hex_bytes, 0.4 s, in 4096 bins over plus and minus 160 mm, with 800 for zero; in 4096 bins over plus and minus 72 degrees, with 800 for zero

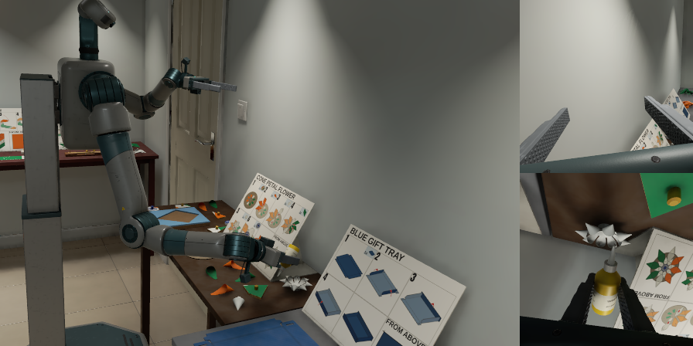R 140 649 1436, 65 40 65, -71 0 71, 37. L -128 165 1982, 91 7 -41, -41 -3 -91, 128. Camera 758, 2 25 97, 100 -7 0

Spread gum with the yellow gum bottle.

7C17C3AA98437F481BC827FD7FA802800800800000
